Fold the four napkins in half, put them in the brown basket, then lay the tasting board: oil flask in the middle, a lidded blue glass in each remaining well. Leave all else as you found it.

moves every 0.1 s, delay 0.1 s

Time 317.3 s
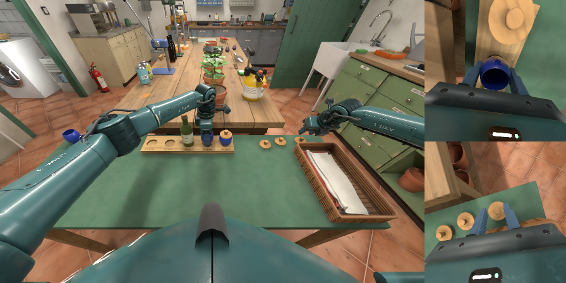C545 R606609374504587550600500492036e621544276 L492614367500600500500500400057e442556311 E500545

L500503500
L500504500
L500504500
L500504499
L500503499
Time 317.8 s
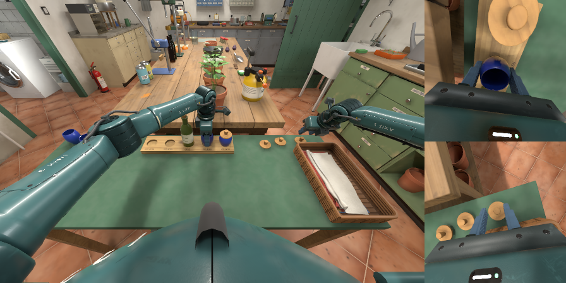C545 R606609374504587550600500492036e621544276 L492616367500600500500500400057e442557311 E500545

L500503500
L500504500
L500503500
L500500500
hold
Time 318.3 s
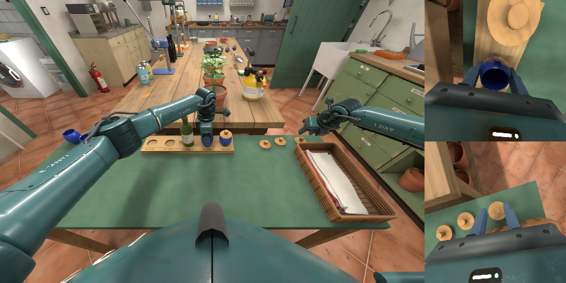C545 R606609374504587550600500492036e621544276 L492617367500600500500500400057e443557311 E500545

hold
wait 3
L500500500500500500521
hold
hold
hold
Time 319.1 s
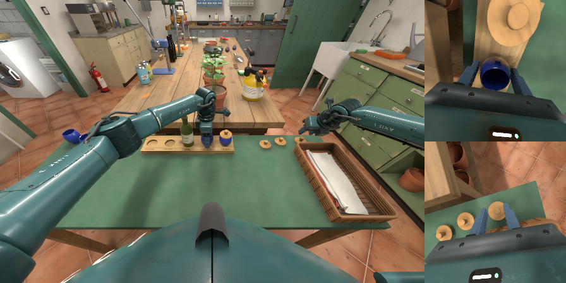C545 R606609374504587550600500492036e621544276 L492617367500600500500500400077e443557311 E500545

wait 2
L500499500
R500501500 L500497500
R500502500 L500495500
R500504500 L500491500
R500505500 L500487500
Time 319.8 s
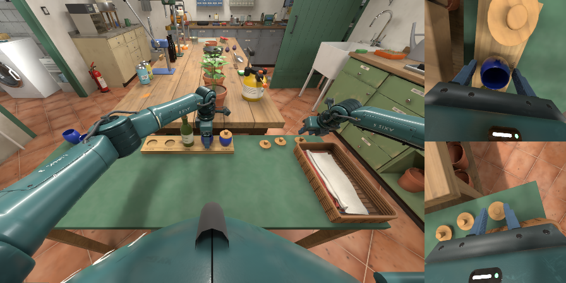C545 R606610375504587550600500492036e620544276 L492615367500600500500500400078e442556311 E500545

R500506500 L500484500
R500506500 L500483500
R500507500 L500482500
R500507500 L500481498500499500500
R500506500 L500481493500498499500
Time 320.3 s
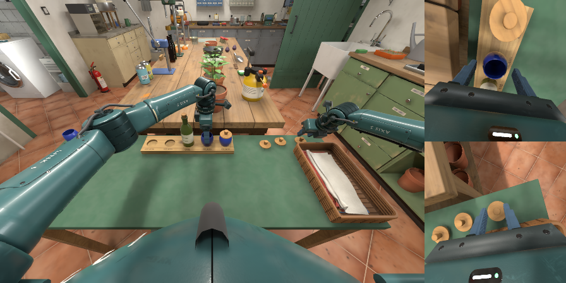C545 R606613375504587550600500492036e620545277 L492605367500600500500500400078e441551312 E500545

R500506500 L500483485500497498500
R500506500 L499484475500497498500
R500506500 L498486468499496498500
R500506500 L498489468499495498500
R500506500 L494492470500493498500
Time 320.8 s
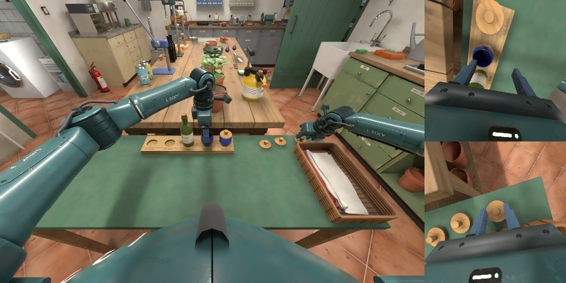C545 R606616375504587550600500492036e619547277 L491597355503600501507501400078e428551311 E500545

R499505500 L488495474500489497500
R499504500 L479496477500486496500
R500503500 L470497478500486496500
R500502500500501500500 L464498480500486496500
L461498484501486496500
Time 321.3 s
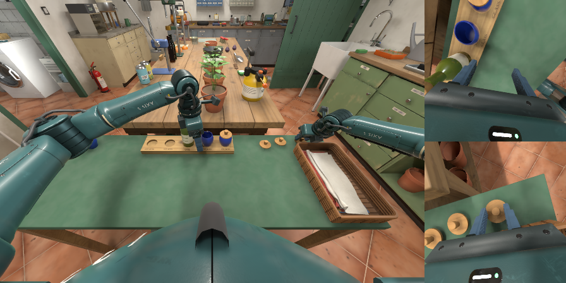C545 R606619375504587550600500491036e619547278 L480594342509599504529501404078e408555304 E500545

L461498489501486496500
L463499494501486497500
L464500498501486497500
L465501501501486497500
L465501503502486498500
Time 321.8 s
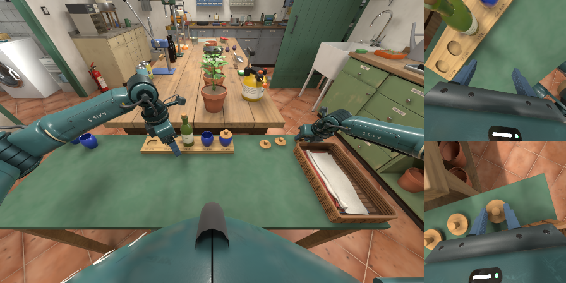C545 R606619375504587550600500491036e619547278 L459593338515598510554501416078e389555291 E500545

L465501504503486498500
L464501504502486498500
L463501504502486498500
L463501505503486498500
L463501505503486498500
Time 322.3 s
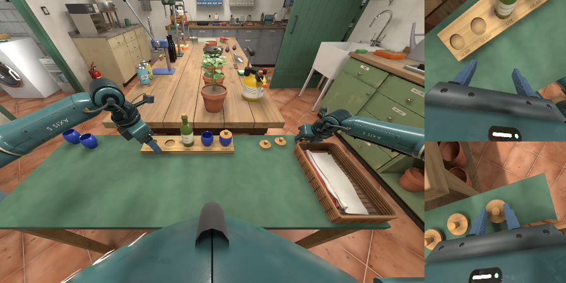C545 R606619375504587550600500491036e619547278 L439594340515597519574502433078e377554277 E500545

L463502506502486498500
L462502507502486498500
L463502506503486498500
L463502506503486498500
L463501507503486498500
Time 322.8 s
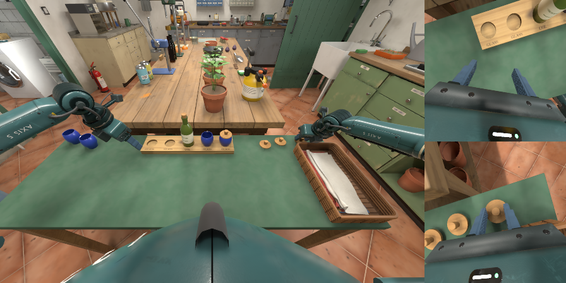C545 R606619375504587550600500491036e619547278 L417595343512595528591501458078e370551265 E500545

L463502507503485498500
L464502508502486499500
L464502508502487500500
L463502509502487500500
L463503511502487500500
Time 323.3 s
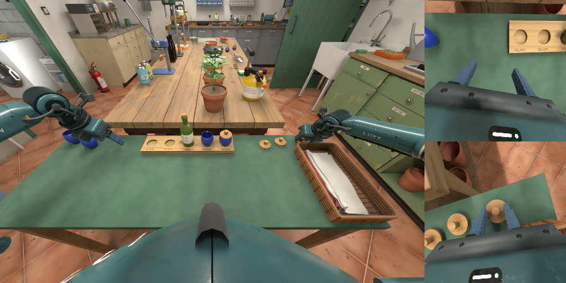C545 R606619375504587550600500491036e619547278 L398596347506594534598500481078e367549258 E500545

L464503513502487500500
L464504514502488500500
L464504514502488500500
L466504515502488501500
L468504515502488501500
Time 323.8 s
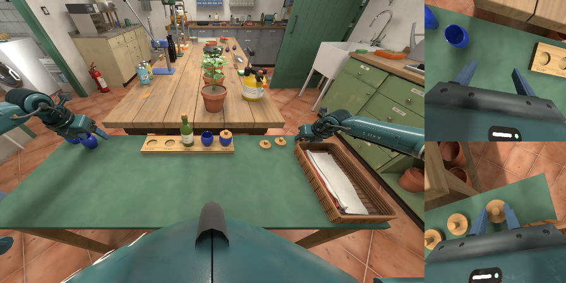C545 R606619375504587550600500491036e619547278 L378598354498592538600500505078e368550260 E500545

L470505515502488500500
L472505514502489500500
L475505513502490501500
L478505513502491501500
L480506512502492500500
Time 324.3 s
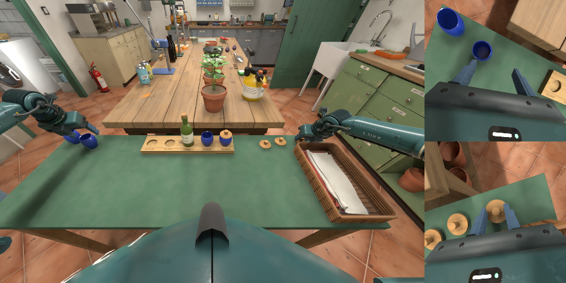C545 R606619375504587550600500491036e619547278 L363600362490591540597500525078e370553266 E500545

L483506510501493500500
L487508508500495500500
L490509507500496501500
L491508506500496501500
L493506505
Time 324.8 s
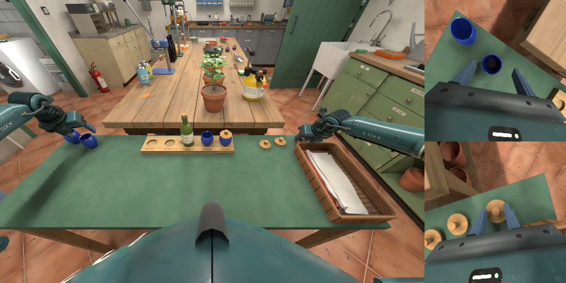C545 R606619375504587550600500491036e619547278 L355605367485591539593500535078e374555271 E500545

L497504503500499500500
L498502502
hold
hold
hold
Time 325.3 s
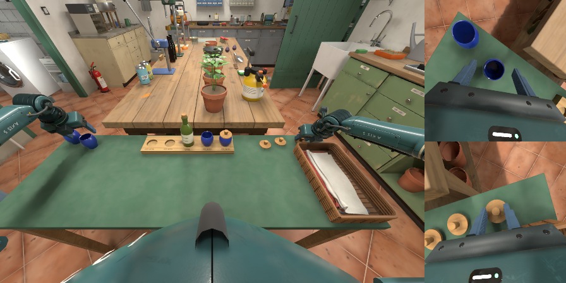C545 R606619375504587550600500491036e619547278 L354606368484591539593500537078e375555273 E500545

R500500500500500500497 L500501500
L500503500
R500500500500500500497 L500505500
L500507500500499500500
R500500500500500500497 L500509500
L500510500
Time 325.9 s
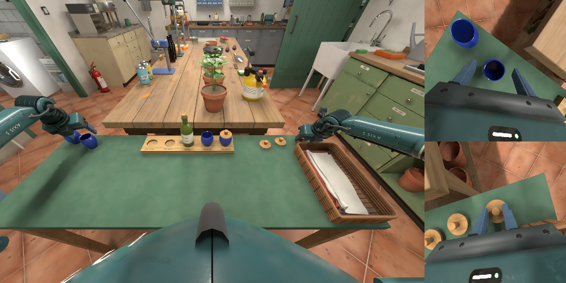C545 R606619375504587550600500491027e619547278 L354609368484591539593500538078e375556273 E500545

R500500500500500500497 L500510500
L500509500
R500500500500500500497 L500509500
L500509500
R500500500500500500497 L500509500
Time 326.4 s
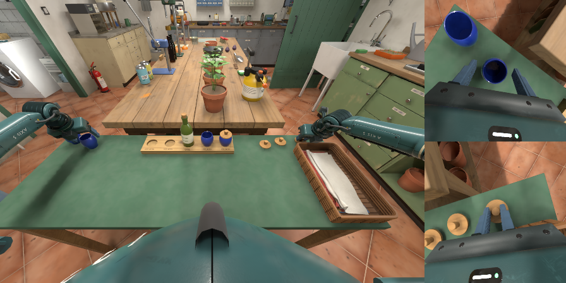C545 R606619375504587550600500491021e619547278 L354614368484591539593500538078e376558273 E500545

L500509500
R500500500500500500497 L501509500
L501508500
R500500500500500500497 L500505500
L500503500
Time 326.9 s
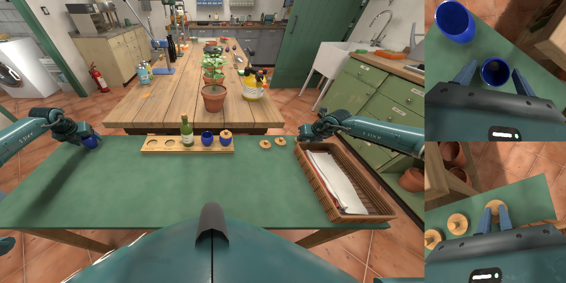C545 R606619375504587550600500491017e619547278 L354618368484591539593500538078e376560274 E500545

R500500500500500500497 L500502500
R500500500500500500497
R500500500500500500497
R500500500500500500497
R500500500500500500497
R500498500500500500497
R500495500500500500497
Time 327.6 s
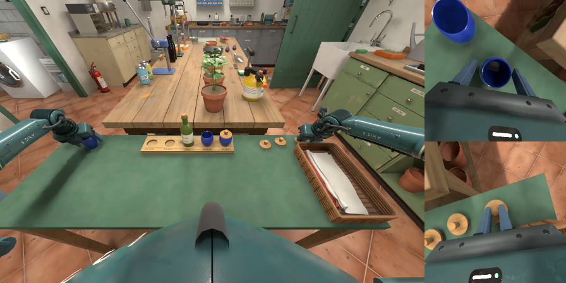C545 R606619375504587550600500491017e619547278 L354619368484591539593500538078e376560274 E500545

R500491500500500500497
R500488500500500500497
R500485500500500500497
R500484500500499500497
R496483498500497500497
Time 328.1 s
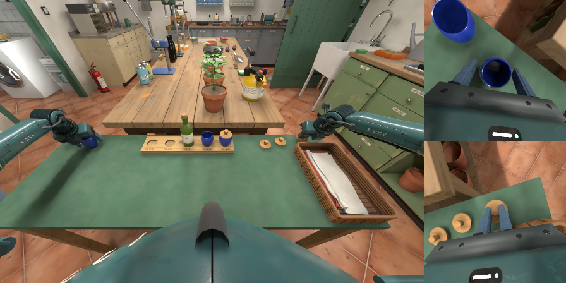C545 R606613375504587550600500491017e620545276 L354619368484591539593500538078e376560274 E500545

R490482496500495500500
R482482493500494500500
R475482491500493500500
R470484488500493500500
R467487487500492500500
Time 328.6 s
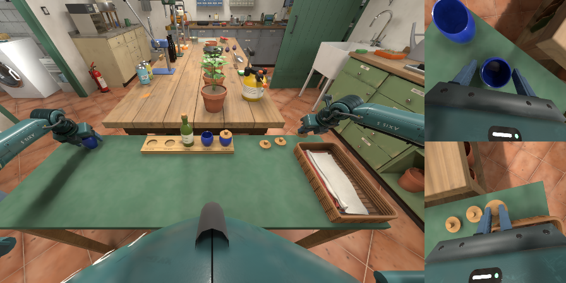C545 R597603371499587550600500502017e622542273 L354619368484591539593500538078e376560274 E500545

R467489488500492500500e501494499
R467491489500492500500e499495502
R468493490500493500500e498496504
R468494489500493500500
R467494488500493500497
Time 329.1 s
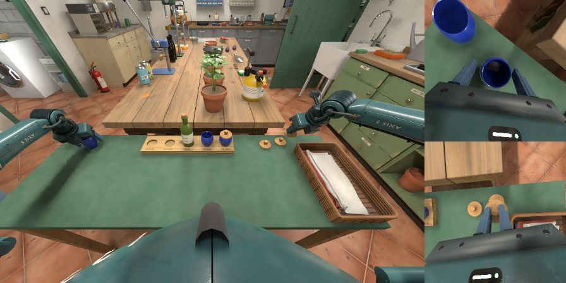C545 R579598365493586550599499516017e622540274 L354619368484591539593500538078e376560274 E500545

R465494488500492501500
R466495489499492501500
R466496489499493500497
R465495490500493500497
R465496492500492500497
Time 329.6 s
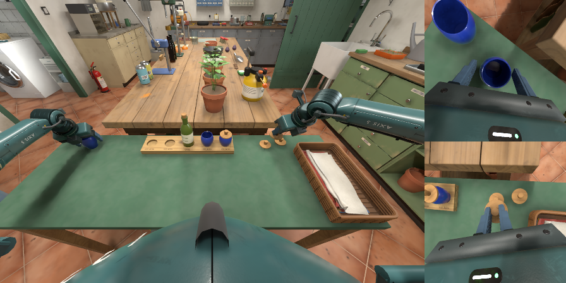C545 R558594358485587548595500531017e619539278 L354619368484591539593500538078e376560274 E500545

R465498493500492500500e490497515
R465498494500493500500e488496516
R465498496500493501500e486499517
R464499497500492501500e484499517
R465500498500492500497
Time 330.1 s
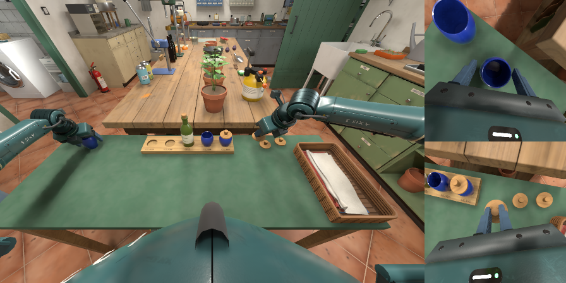C545 R538594355478587545590500545017e612538287 L354619368484591539593500538078e376560274 E500545

R464500499500492500500
R464500500500492500500
R464500500500492500500
R464500499500492501500
R465500499500492501500
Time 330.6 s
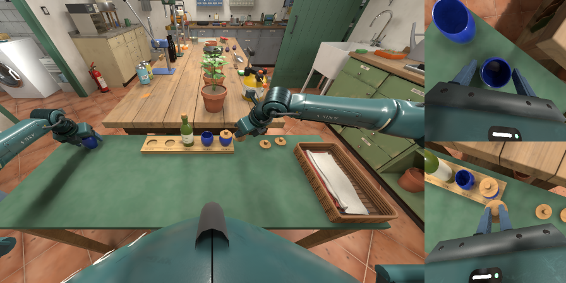C545 R521594355472587541582500557017e601539298 L354619368484591539593500538078e376560274 E500545

R467500500500492500500
R469500502501493500500e478497514
R471501506501494500500
R473503512500494500500
R477505516500494500500
